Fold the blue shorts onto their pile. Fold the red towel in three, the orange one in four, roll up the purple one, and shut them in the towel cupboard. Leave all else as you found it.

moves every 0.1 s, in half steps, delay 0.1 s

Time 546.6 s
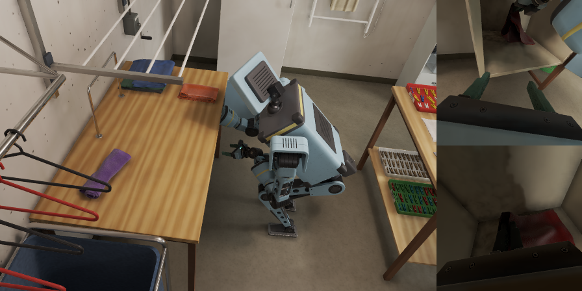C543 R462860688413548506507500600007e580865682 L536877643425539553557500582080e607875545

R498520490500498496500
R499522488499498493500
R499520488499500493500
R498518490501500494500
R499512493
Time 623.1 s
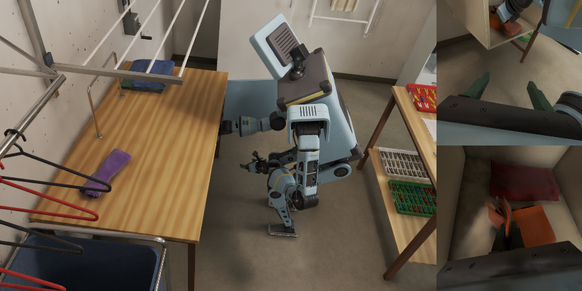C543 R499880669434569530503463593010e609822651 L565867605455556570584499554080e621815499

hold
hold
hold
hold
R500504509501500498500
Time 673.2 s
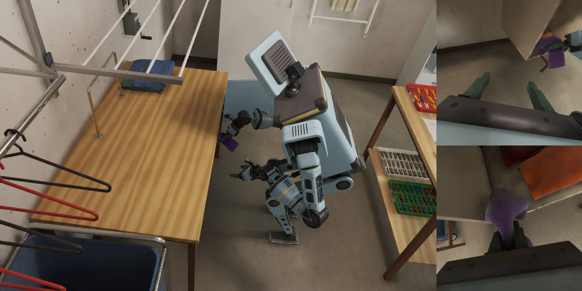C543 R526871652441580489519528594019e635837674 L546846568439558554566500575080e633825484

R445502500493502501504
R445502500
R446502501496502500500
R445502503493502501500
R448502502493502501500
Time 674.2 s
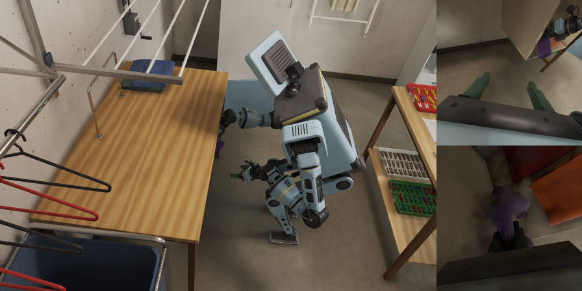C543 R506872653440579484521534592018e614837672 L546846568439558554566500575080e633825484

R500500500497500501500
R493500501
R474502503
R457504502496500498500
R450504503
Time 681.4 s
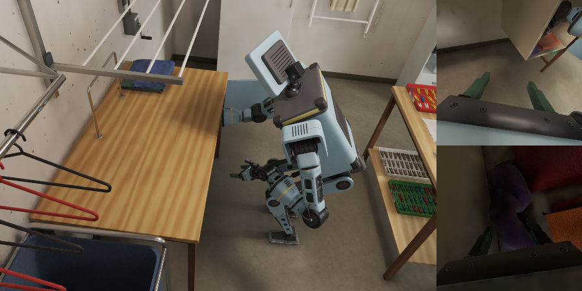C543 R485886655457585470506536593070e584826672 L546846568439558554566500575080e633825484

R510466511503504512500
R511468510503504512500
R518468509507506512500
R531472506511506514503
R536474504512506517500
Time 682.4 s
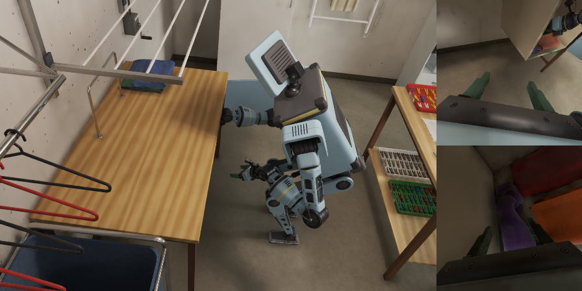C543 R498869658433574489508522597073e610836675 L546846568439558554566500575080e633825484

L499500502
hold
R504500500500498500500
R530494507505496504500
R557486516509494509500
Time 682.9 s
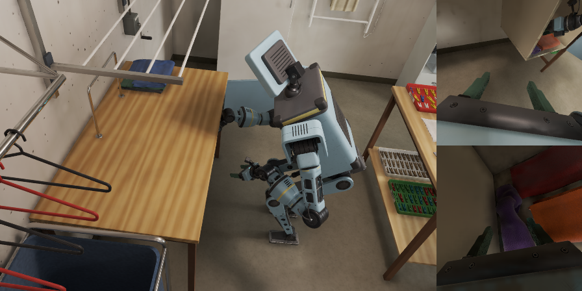C543 R499868658432572490508520598073e612836675 L546846568439558554566500575080e633826484

R570482520513492510500
R570482520515492511500
R570482520512492512500
R571482518512492512500
R569482517510492511500
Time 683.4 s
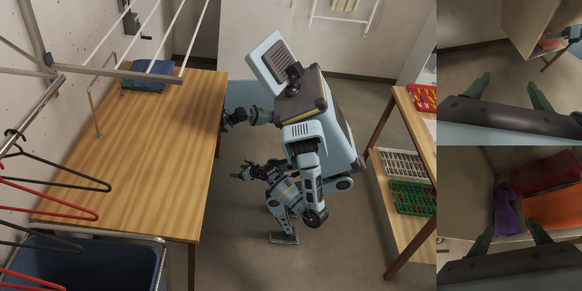C543 R517864663426566493500510599073e633835682 L546846568439558554566500575080e633826484

R570484515508492511500e579470535
R570484515509492509500
R565484513509492509500
R540490508506494507500
hold
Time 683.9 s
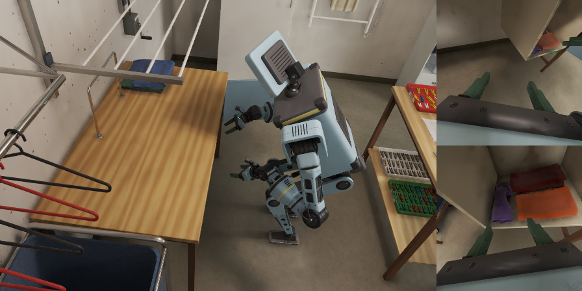C543 R536859667420560493492501600073e654827690 L546846568439558554567500575080e633826484

hold
hold
R471506495497504496491
R445510490492506494483
R433510486489508495500
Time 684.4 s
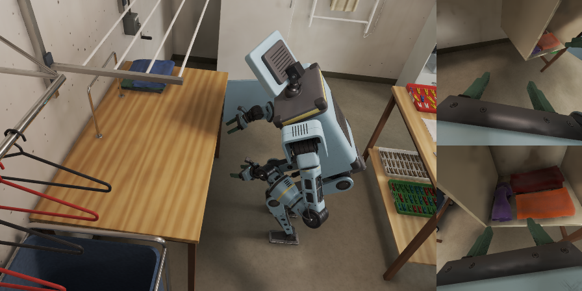C543 R536859667420560493492501600068e654827690 L546846568439558554566500575080e633826484

R435512487491508496492
R436512485491506496500
R436510485491506496492
R435510487492508494500
R435512487492508494493
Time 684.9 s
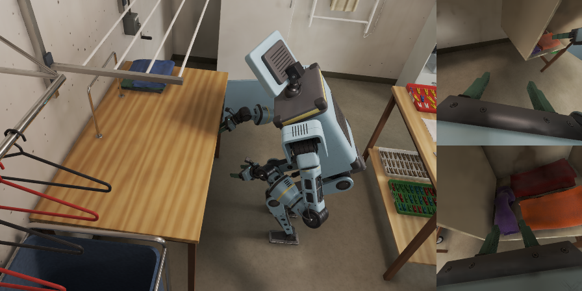C543 R518862664422562492498510599040e635834684 L546846568439558554566500575080e633826484

R431512487491506496500
R426510487491504496494
R423510490492502494500
R425510491492502494493
R425510489492504494500
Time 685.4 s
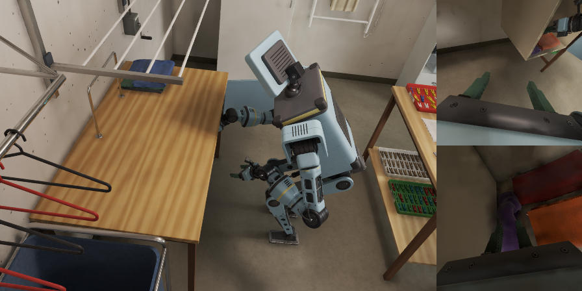C543 R498865661425566491504518598027e615836677 L546846568439558554566500575080e633826484

R425510489491504496494
R425510489491504496500
R429510491492504494500
R456506495
R486502498498500499500
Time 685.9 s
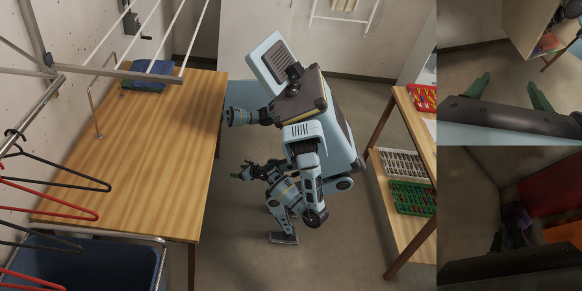C543 R478869658428569488508525596014e593831671 L546846568439558554566500575080e633826484

hold
R502498501
hold
hold
L500504500
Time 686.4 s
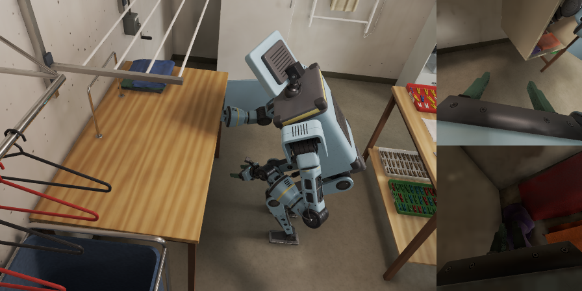C543 R476869658428569488508526596014e592830671 L546846568439558554566500575080e633826484

R500498500e499510502 L500512500e501508498
Re500522504 L501520498e501518498
Re499530506 L500526500e501526498
Re497534507 L500530500e502530501
Re495538506 L500534500e502534501
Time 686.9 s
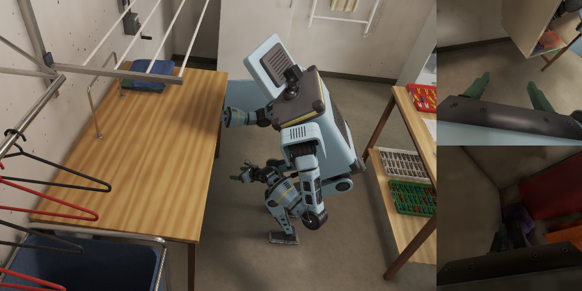C543 R476869658428569488509526596014e592834672 L546851568439558554566500575080e633829484

Re495542506 L500538500e502536501
Re492542507 L500538500e500538500
Re491544509 L500540500e502540501
Re490542506 L500542500e501538503
R500500500e490540506 L502544501499502497500e499536502
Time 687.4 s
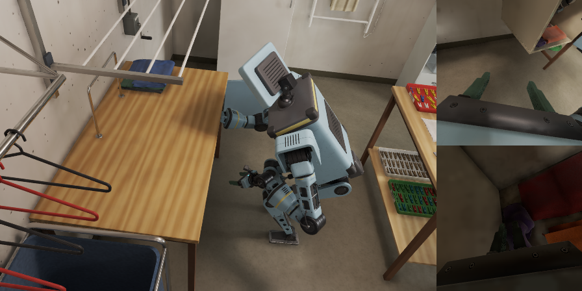C543 R476869658428569488509526596014e590845674 L546862568439558554566500575080e633839484

Re490534506 L502542501500502496500e497532501
R500502500e493528506 L502536501e497526501
Re494520504 L502526501e500518500
R501502498 L502518501499500497500e500512500
L500508500e499506502
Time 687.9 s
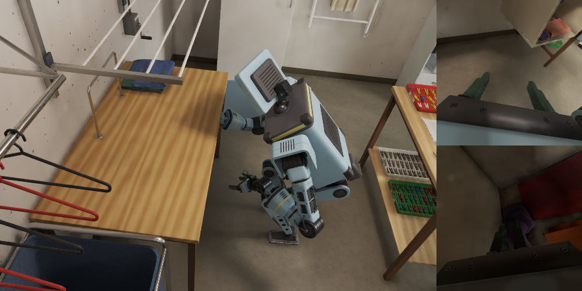C543 R476869658428569488509526596014e588854675 L546871568441559555567499574080e633847484

R500500500
hold
hold
R498506499
R485520495494496493500
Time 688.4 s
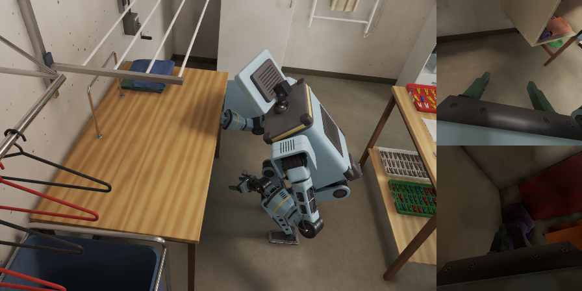C543 R476869658428569488509526596014e587854675 L546872568441560554567498574080e633847484

R469534490489494486500
R463542489486494482500
R468542489488494483500
R479532492493496488500
R493522497
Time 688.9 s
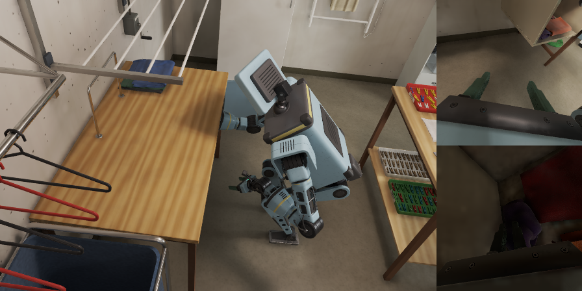C543 R468878655438576478508534594014e578850674 L546872568441560554567499574080e633847484

R500518500
R500518500
R498518499
R498518499
R500520500
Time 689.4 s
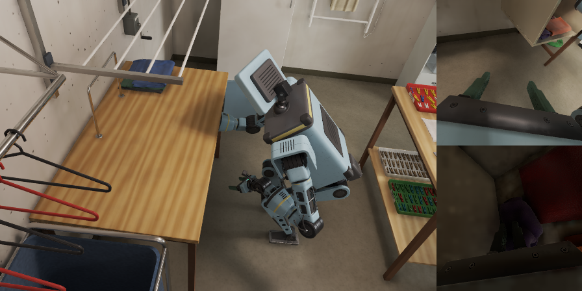C543 R468883655439576478508534594014e577850673 L546872568441560554567498574080e633847484

R500518500
R500510500
R500504500
hold
hold
R498504499
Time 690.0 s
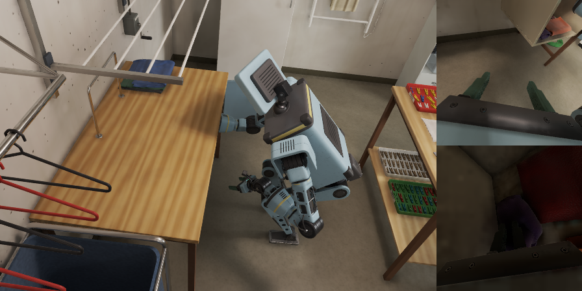C543 R468886655439576478508534594014e577850672 L546872568441560554567498574080e633847484

R496506500499500502500
R494506499
R495508502
R491504500
R488502501
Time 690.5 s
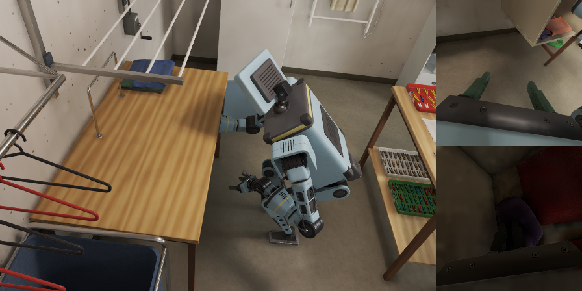C543 R467887655439576477508534594014e577850672 L546872568441560554567499574080e633847484

R487502500
R486500502
R486500502
R486500502
R486500502
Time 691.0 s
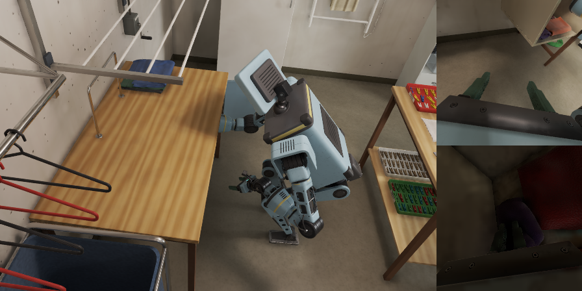C543 R463887656439576477508534594014e574848671 L546872568441560554567499574080e633847484

R484500501
R486502502
R486500502
hold
hold
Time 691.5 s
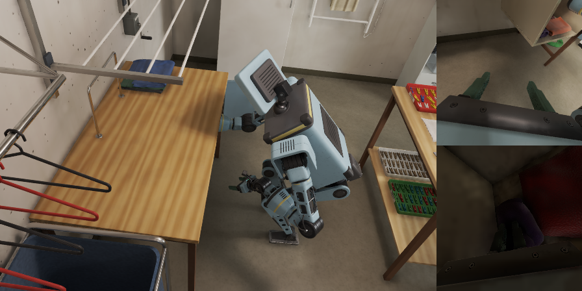C543 R459887656439576477508534594014e570845670 L546872568441560554567498574080e633847484

hold
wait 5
R501482503
R503462504
R504452506
R503454508502500501505
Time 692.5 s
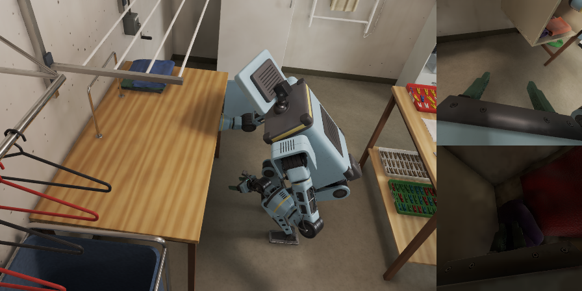C543 R459883656439576477508534594014e570845671 L546872568441560554567498574080e633847484

R499460513506502505500
R497464516510502511507
R497466516512502517500
R498466519514502518505
R497466521514502518500
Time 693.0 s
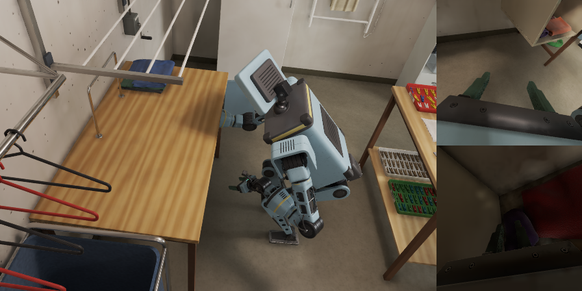C543 R459872660433572483507529596025e572845674 L546872568441560554567498574080e633847484

R496468518512502517500
R498482510506502510500
hold
hold
hold
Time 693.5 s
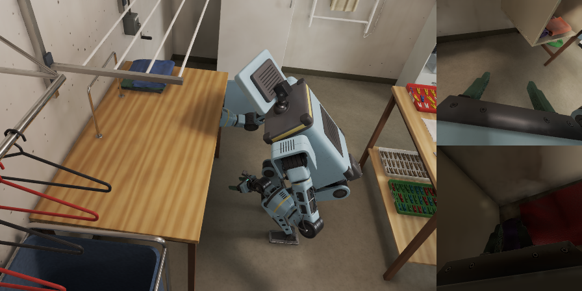C543 R459866663425565490505521598030e574847676 L546872568441560554567498574080e633847484

R527498508504494500504
R557496516508488502508
R568496519508486502500
R567496518506486501511
R567496518506486501500
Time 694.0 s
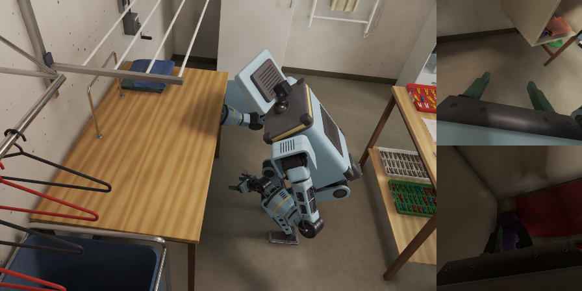C543 R470865667425565487497516599031e583850681 L546872568441560554567498574080e633847484

R567496518508486502507
R567496518508486502500
R565496517506484501505
R562498518505484503500
R560498517507486503505
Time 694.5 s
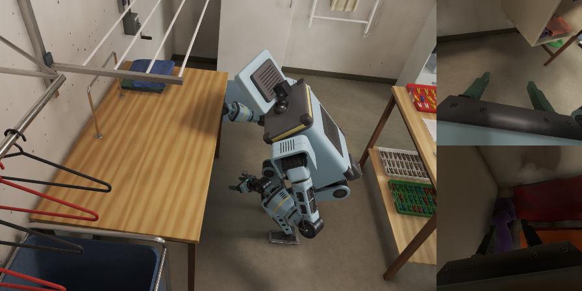C543 R488864671427565481484510598050e599851693 L546872568441560554567498574080e633847484

R559500515509486504500
R559500517509484504505
R559500517510484502500
R553498514507486503500
R534500507504490502500
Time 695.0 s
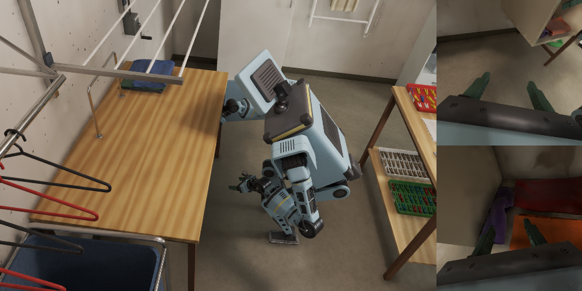C543 R504863676427565476470501595060e615848703 L546872568441560554567498574080e633847484

R512500503502496501500
hold
hold
R500502500
L500496500
Re501494498 L500492500e501492498
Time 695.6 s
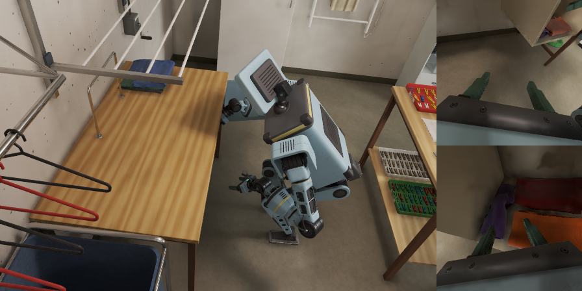C543 R507863676428564475467500594060e620846706 L546872568441560554567498574080e633847484

Re502488496 L500486500e501486498
Re503484495 L500484500e501482498
R500504500e503484493 L500482500e503480499
Re504482491 L500478500e503478499
Re504478491 L500474500e501474498
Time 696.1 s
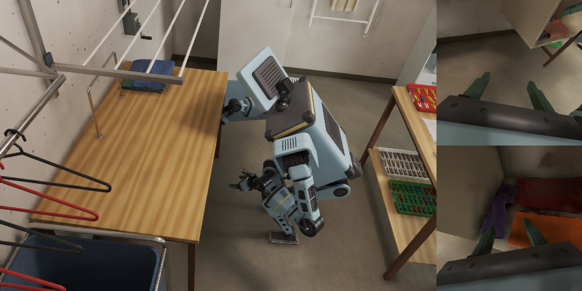C543 R507864677428564475467500594060e621843705 L546867568441560554567499574080e633844484

Re505474489 L500470500e501470498
R500502500e505472489 L500468500e501468498
Re505470489 L500466500e500466500
Re504468486 L500464500499500502500e500464500
Re504466486 L500462500e501460498
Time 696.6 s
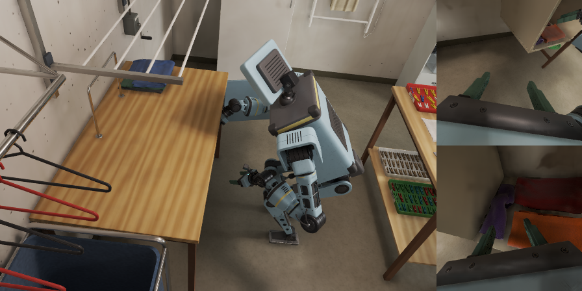C543 R507864676428564475467500594060e622835702 L546858568441560554567499574080e633836484

R499500502e501464487 L500460500e500460500
Re501464487 L500458500e500462500
Re501464487 L498456499e498462499
Re501464489 L498456499e498462499
Re499464488 L500454500e498462499
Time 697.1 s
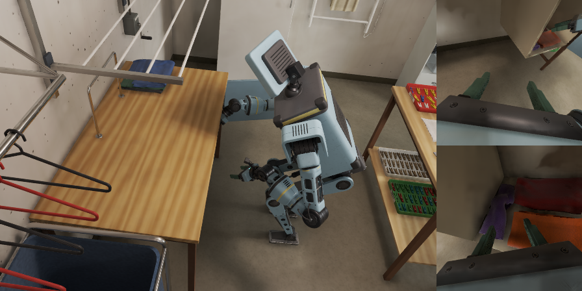C543 R507864677428564475467500594060e623826699 L546847568441559554567499574080e633826484

Re497466488 L500456500e498462499
Re496466489 L500456500e498462499
R500500500e496464489 L500456500e496462498
Re494464490 L500456500e496462498
Re494464490 L500458500e498464499
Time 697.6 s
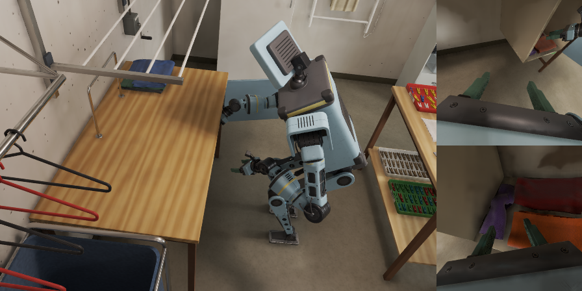C543 R507864676428564475467499594060e623816696 L546834568441559554567499574080e632815484

R500500500e492466489 L500460500e498464499
R499500502e492466489 L500462500e498464499
Re491464491 L500464500e498464499
R500500500e491464491 L500466500e501464498
R500498500500502500500e489464490 L500468500e501462498
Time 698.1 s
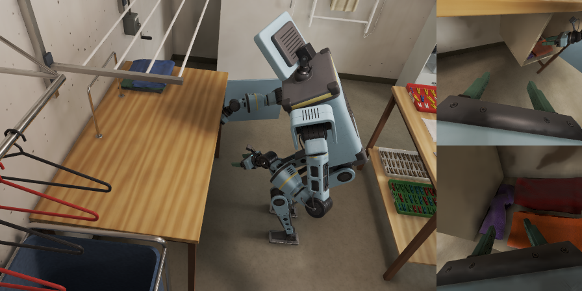C543 R507864677428564475467499594060e621806694 L546824568441560554567499574080e632805484

Re489466490 L500472500e501466498
Re488472492 L500474500e500472500
Re490478493 L500478500501498498500e498480499
R497498501e491484496 L500482500e498484499
Re493488497 L500484500500500500500e499486497
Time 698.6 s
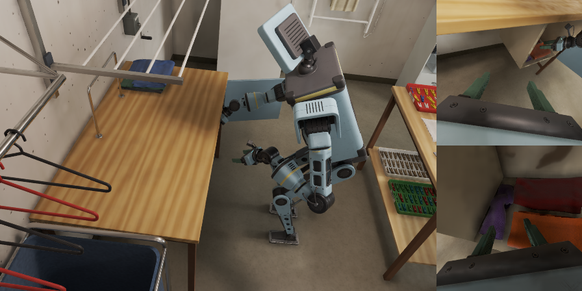C543 R507864676428564475467499595060e618798691 L546817568441560554567499575080e631797483

L500488500e501490498
R500498500 L500492500e500494500
hold
hold
hold
R534488503499500502497
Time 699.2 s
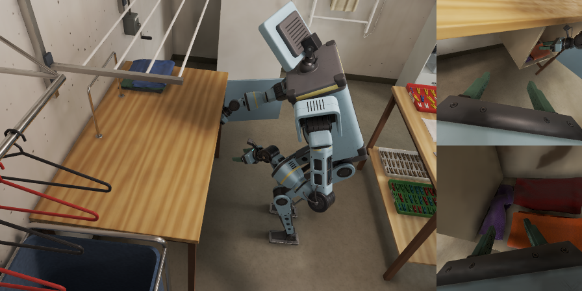C543 R507863677428564475467499595060e617796691 L546815568441560554567499574080e631795483

R570476506498502504495 L500500500
R586472510498502504500
R582472508497502505500
R581474507497502505500
R581474507497504505500
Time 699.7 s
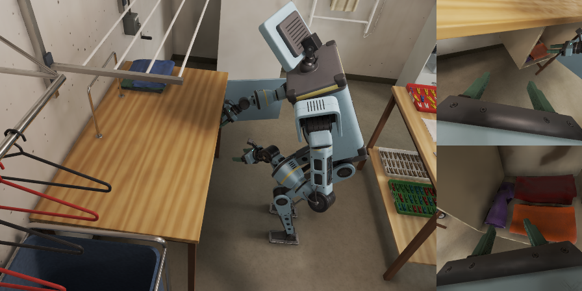C543 R524858678426562476469500595059e635795696 L546815568441560554567499574080e631795483

R583480511497504505493
R588486510498504504490e585470511
R590490511500504504500e581464512
R590490511499502506496e576456518
R589490513497502505500e569448523
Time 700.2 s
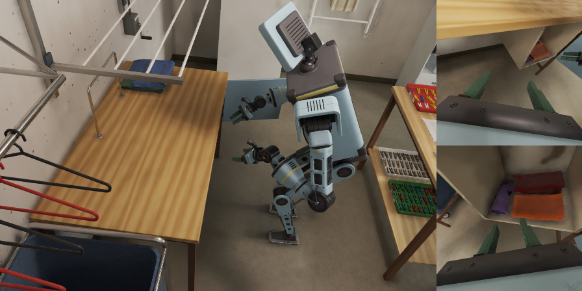C543 R547853681422559478473500596045e659787700 L546815568441560554567499574080e631794483

R590492511498504504496e561442526
R590492511500504504500 L500498500
R590492511499504506497
R590490511497504505500
R590492511498504504496
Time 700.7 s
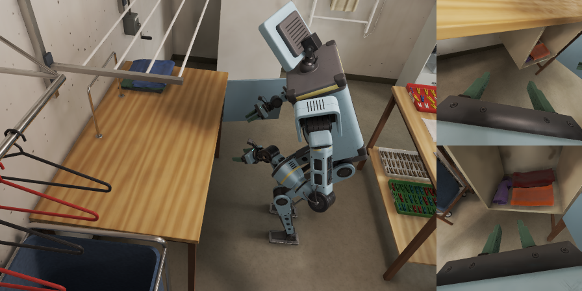C543 R572850684419555480476500597034e675771707 L546815568441560554567499574080e631794483

R590492511500504504500
R583492512500504504500
R551494509498502504500e505464518
R516498503e498486510
Re496498503
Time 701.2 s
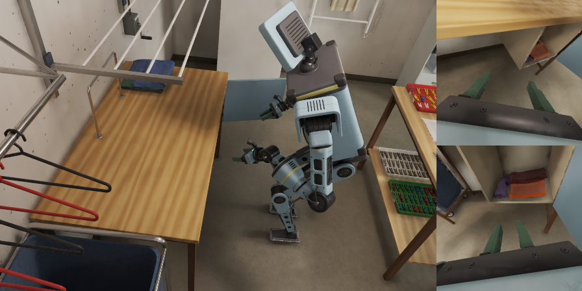C543 R593847687416552482479500598030e681756712 L546815568441560554567499574080e632795483

hold
hold
hold
B496497500
B488491500
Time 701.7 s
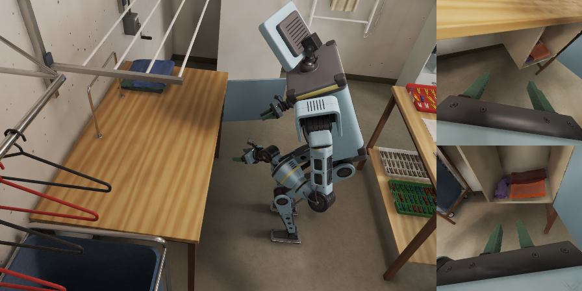C543 R593848687416551482479500598030e680756713 L546815568441560554567499574080e632794483

B479484500
B470478500
B464473500
B459469500
B456467499
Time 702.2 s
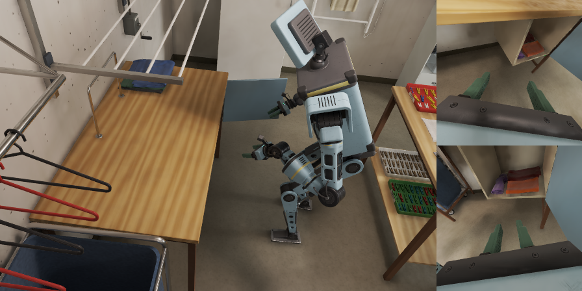C543 R609847696416551482479500598030e694756720 L562815577441560554567499574080e645794491

B454466499
B454466500
B456467500
B459470500
B465474500
